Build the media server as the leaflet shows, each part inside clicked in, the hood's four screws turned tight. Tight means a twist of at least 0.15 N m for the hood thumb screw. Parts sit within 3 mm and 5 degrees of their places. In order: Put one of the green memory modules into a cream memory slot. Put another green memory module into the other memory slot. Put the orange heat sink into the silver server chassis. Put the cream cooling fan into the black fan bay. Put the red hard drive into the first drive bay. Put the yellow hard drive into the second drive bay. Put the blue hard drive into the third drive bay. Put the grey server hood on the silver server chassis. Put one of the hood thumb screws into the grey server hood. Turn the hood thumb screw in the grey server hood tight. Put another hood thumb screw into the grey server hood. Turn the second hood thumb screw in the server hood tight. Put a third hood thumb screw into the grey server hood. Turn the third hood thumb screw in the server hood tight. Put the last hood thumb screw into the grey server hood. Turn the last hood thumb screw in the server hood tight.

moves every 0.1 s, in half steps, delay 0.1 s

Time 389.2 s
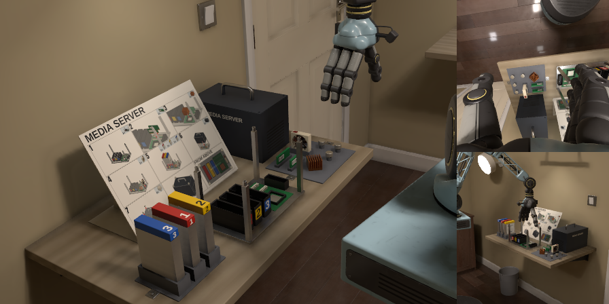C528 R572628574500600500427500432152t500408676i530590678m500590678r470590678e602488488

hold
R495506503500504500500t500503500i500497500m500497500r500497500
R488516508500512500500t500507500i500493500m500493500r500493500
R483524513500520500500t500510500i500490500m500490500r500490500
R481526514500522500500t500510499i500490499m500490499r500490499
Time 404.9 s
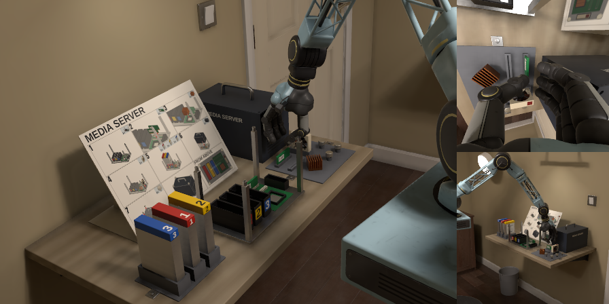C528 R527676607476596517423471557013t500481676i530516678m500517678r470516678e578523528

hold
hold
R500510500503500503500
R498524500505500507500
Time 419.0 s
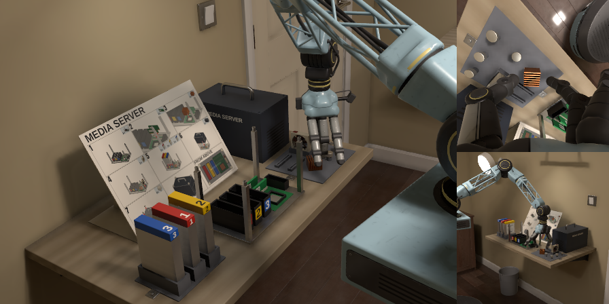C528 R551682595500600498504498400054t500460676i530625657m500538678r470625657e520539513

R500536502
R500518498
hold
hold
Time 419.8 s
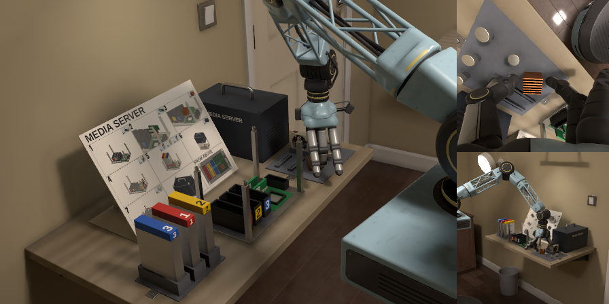C528 R551689596500600498505498400051t500462676i530623658m500536678r470624657e520544516

R500498500t500505500m500495500
Rt500505500m500495500
Rt500505500m500495500
Rt500505500m500495500
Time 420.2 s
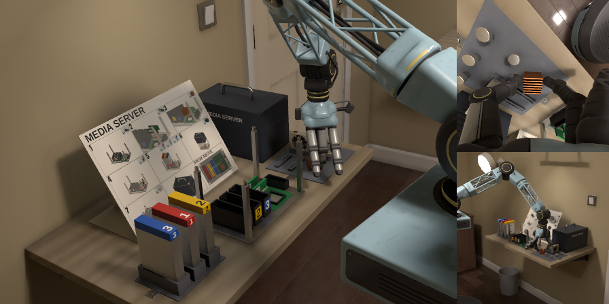C528 R551689596500600498505498400039t500468676i530623659m500530678r470624657e520544516

Rt500501500m500499500
Rt500515495i500499500m500477492r500498501
Rt500530487i500496503m500456478r500495504
Rt500540480i500493506m500443464r500492507
Ri500493505m500444465r500493506
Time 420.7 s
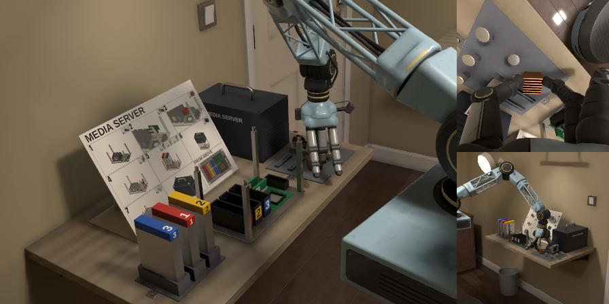C528 R551689596500600498505498400033t500471675i530617664m500527677r470618663e520544516

Rt500539481i500495504m500443465r500494504
Ri500495503r500495504
R500496500i500494504r500497502
R500476500
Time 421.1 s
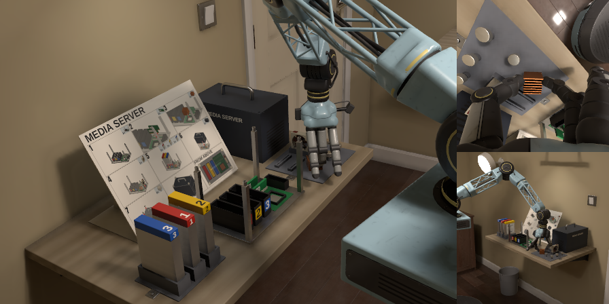C528 R551689596500600498505498400032t500472675i530610669m500527677r470608670e520544516

R500450498i500494503
R499420496500498500500r500498501
R495400495500496500500i500496502
R490394490500492500500i500494503r500497502
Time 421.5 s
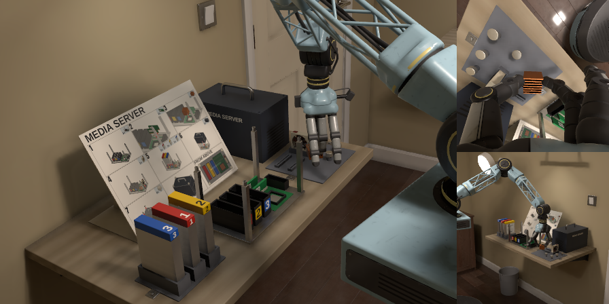C528 R551676595500600498506498400032t500472675i530603672m500527677r470607670e520537512

R485396484498488500500i500494503r500496502
R477400474498484500500
R469406465500476500500i500496502r500498501
R456420447500468500500i500497501r500497501
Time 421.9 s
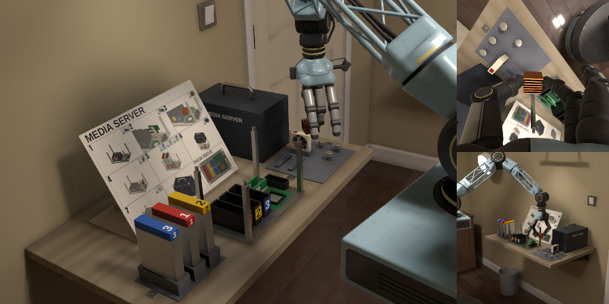C528 R548657592500600498514498401032t500472675i530598675m500527677r470603673e521523501

R447438435500460498500
R438462429500454498500r500496502
R433484422498450500500r500495502
R432504420498448500500
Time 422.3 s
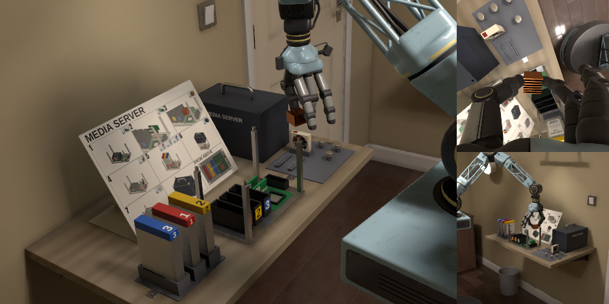C528 R534643576501600500546499411032t500472675i530595676m500527677r470600674e522509484

R435520422498450500500e492480451
R440540430498456500500r500498501
R450562440498462500500
R468582460500474500500
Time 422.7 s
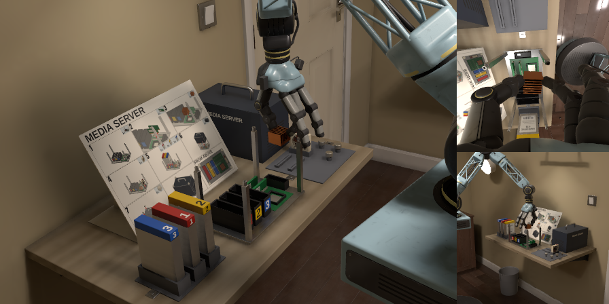C528 R522648562502600499572498431032t500472675i530595676m500527677r470596676e521505474

R484596480500486500500
R495602493
R500598498
R502578500
